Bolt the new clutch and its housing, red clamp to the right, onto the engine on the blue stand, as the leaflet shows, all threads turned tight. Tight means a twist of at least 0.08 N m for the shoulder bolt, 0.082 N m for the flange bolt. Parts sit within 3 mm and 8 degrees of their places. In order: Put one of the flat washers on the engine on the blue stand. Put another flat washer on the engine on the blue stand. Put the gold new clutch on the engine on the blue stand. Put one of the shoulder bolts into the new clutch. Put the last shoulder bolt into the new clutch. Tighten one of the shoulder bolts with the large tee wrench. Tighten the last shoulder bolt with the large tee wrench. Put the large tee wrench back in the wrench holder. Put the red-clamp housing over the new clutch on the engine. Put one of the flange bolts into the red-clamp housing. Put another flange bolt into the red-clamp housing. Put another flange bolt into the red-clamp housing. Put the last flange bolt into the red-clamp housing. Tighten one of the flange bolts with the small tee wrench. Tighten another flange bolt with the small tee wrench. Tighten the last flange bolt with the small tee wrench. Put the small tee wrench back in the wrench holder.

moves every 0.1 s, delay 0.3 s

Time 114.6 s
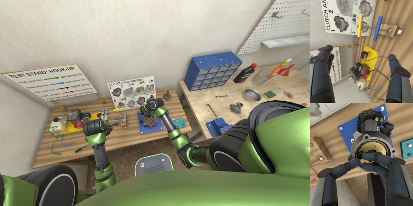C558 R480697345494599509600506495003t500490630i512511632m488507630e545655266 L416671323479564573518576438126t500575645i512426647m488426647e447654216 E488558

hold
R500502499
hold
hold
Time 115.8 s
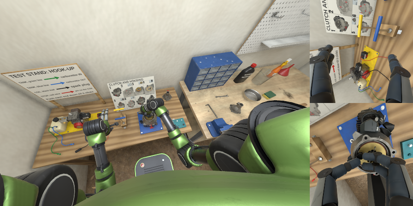C558 R480697345494599508600507495003t500490630i512511632m488507630e545655266 L416671323479564573518576438126t500575645i512426647m488426647e447654216 E488558

hold
R501500499503500500500
R501500498505500499500
R501501498
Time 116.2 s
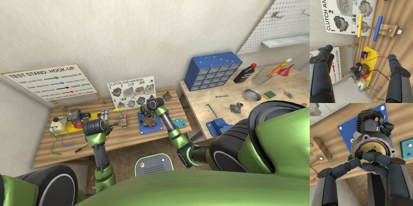C558 R480697345494599508600507495003t500490630i512511632m488507630e544655266 L416671323479564574518576438126t500575645i512426647m488426647e447654216 E488558

R500501498503500499500
R500502499
R500503499
hold
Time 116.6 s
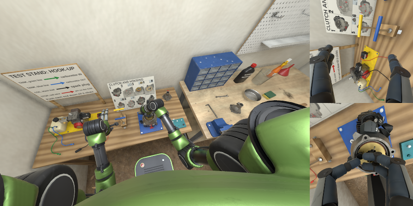C558 R480697345495599512600506495003t500490630i512511632m488507630e545656265 L416671323479564573518576438126t500575645i512426647m488426647e447654216 E488558

R500502499
hold
hold
R501500499
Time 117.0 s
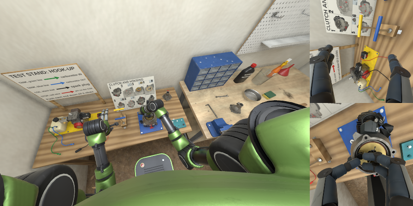C558 R480698345495599513600506495003t500490630i512511632m488507630e545656264 L416671323479564573518576438126t500575645i512426647m488426647e447654216 E488558

R501499499
R500498499
R500497499
hold
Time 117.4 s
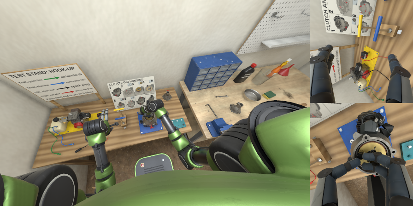C558 R480698345495599513600506495003t500490630i512511632m488507630e545656264 L416671323479564573518576438126t500575645i512426647m488426647e447654216 E488558

R501497499
hold
hold
hold
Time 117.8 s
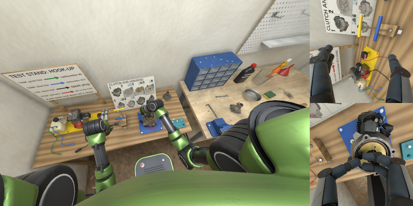C558 R480697345495599513600506495003t500490630i512511632m488507630e545656264 L416671323479564573518576438126t500575645i512426647m488426647e447654216 E488558

hold
R501499500
R501500499
R501501499
R501502499
R501503499
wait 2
